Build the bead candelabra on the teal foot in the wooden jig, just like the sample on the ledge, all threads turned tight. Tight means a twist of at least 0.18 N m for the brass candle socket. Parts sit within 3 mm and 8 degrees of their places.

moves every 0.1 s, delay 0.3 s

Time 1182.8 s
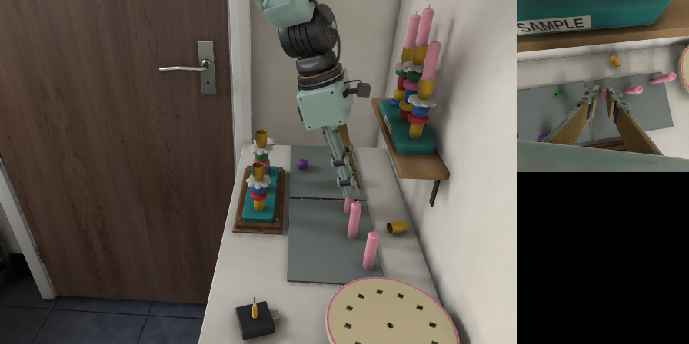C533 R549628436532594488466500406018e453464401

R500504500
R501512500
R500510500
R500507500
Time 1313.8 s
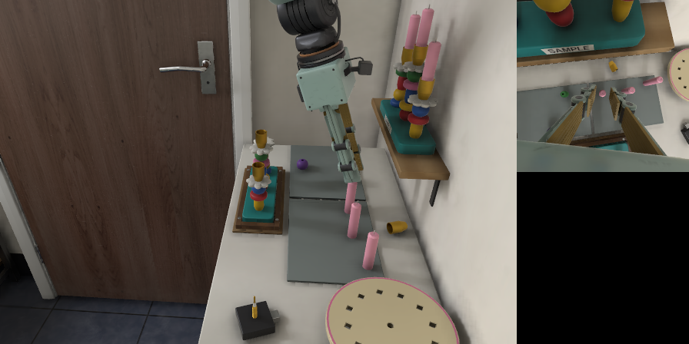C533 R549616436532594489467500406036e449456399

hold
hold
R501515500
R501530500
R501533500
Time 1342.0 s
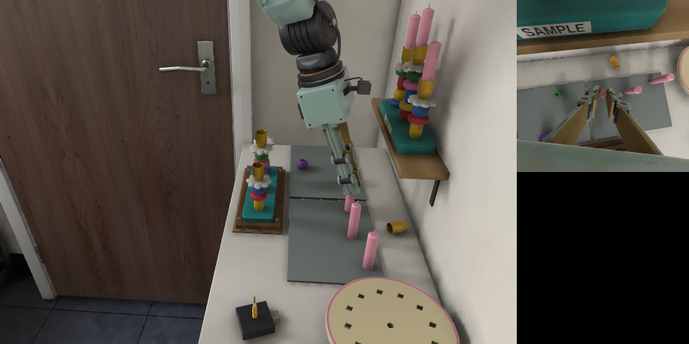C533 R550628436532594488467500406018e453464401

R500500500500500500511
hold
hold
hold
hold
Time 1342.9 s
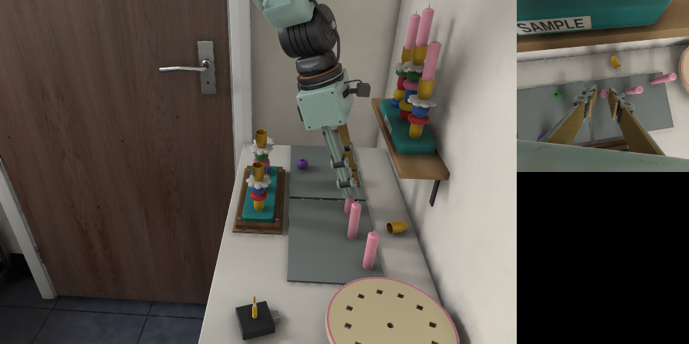C533 R550628436532594489467500406030e453464401

hold
hold
hold
R500483500
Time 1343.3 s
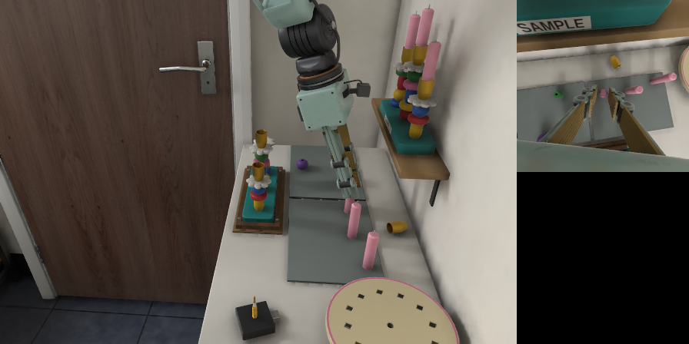C533 R550628436532594489467500406030e453464401

R500468500500500500506
R499466499
R500480500
R500493500
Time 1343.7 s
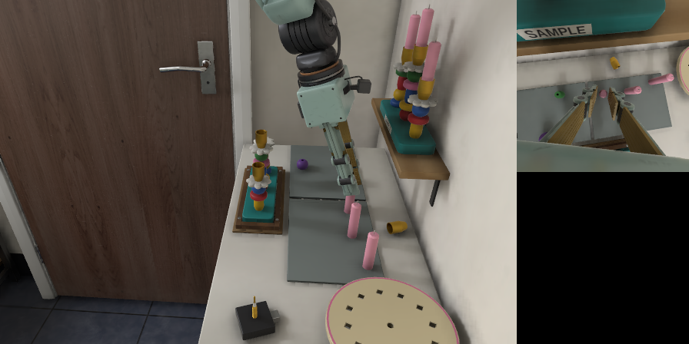C533 R549621436533594489467500406030e451460400

R500497500
hold
hold
hold
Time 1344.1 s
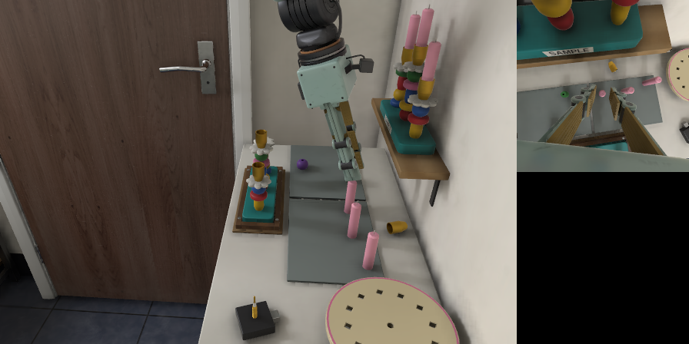C533 R549616436532594489467500406036e449456399

hold
R500516500
R500530500
R501533500
R500522500
R500510500
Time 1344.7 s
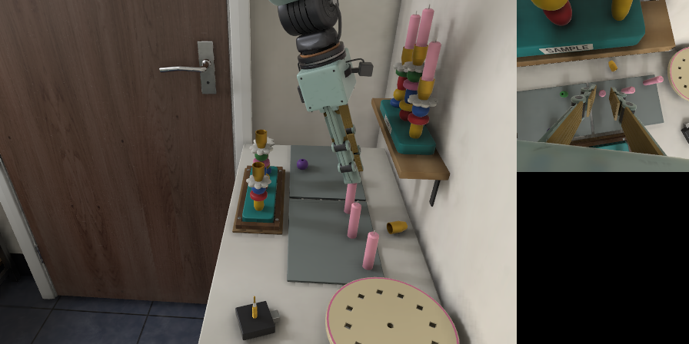C533 R549622436532594489467500406036e451460400

hold
hold
R500499500500500500478
hold
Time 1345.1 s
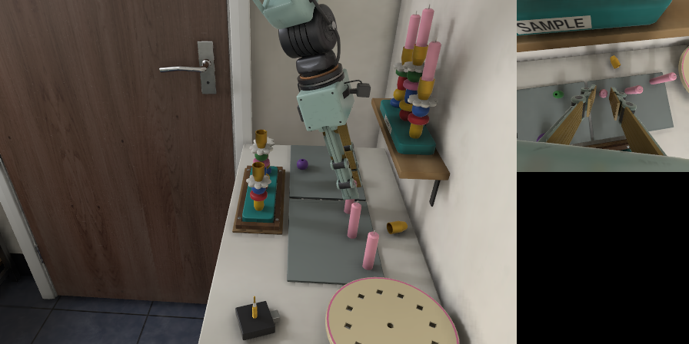C533 R550628436532594488467500406036e453464401

hold
hold
hold
hold
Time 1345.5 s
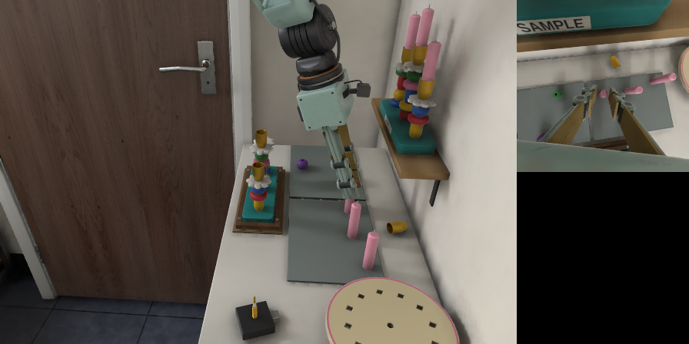C533 R550628436532594488467500406019e453464401

R500500500500500500493
R500500500500500500504
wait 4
R500491500
R500484500
R499490500
R500504500
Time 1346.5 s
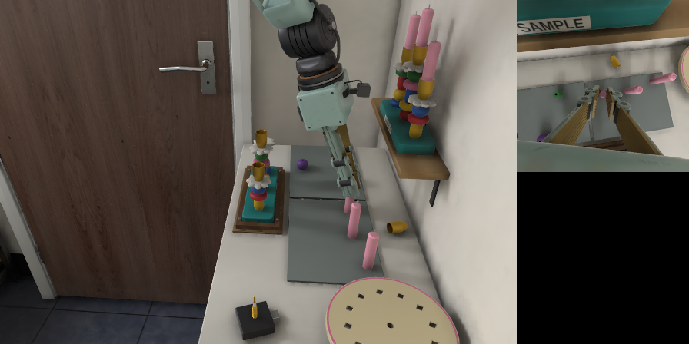C533 R550627436532594488467500406018e452463401

R501512500
R501510500
R500506501
hold
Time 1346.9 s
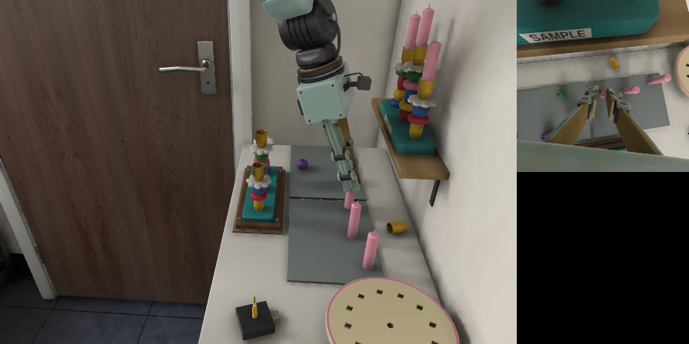C533 R549626436532594488467500406018e452463401

hold
hold
R500501499500500500511
hold
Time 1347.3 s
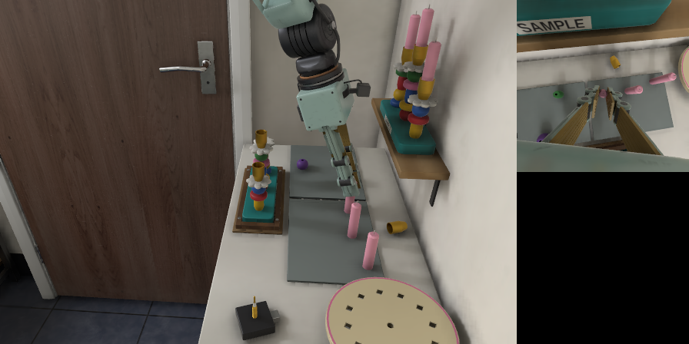C533 R549628436532594488467500406018e453464401

R500500500
hold
hold
hold
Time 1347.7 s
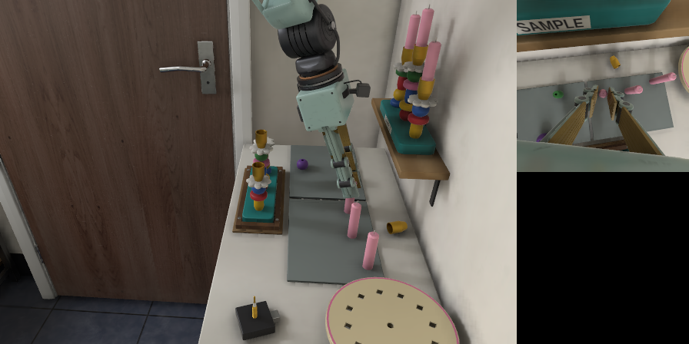C533 R550628436532594488467500406030e453464401

R500483500
R500468500500500500506
R499467500
R500481500
R500493500
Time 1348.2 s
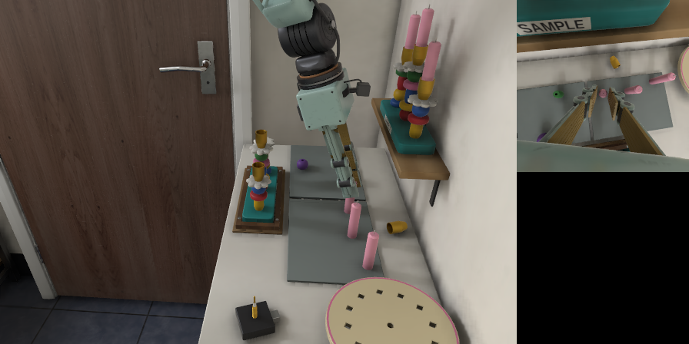C533 R549621436533594489467500406030e450460400

hold
hold
hold
hold
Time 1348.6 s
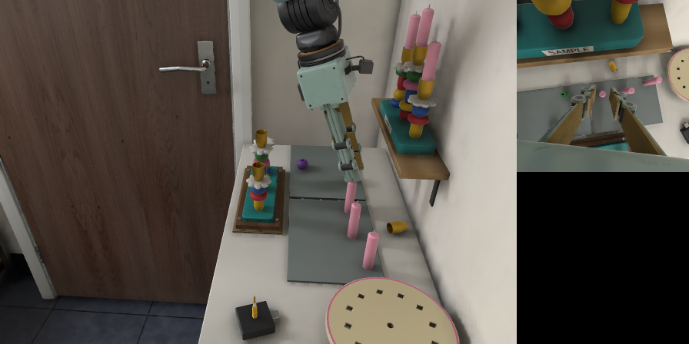C533 R549616436532594489467500406036e449456399

hold
R500515500
R500529500
R501533500
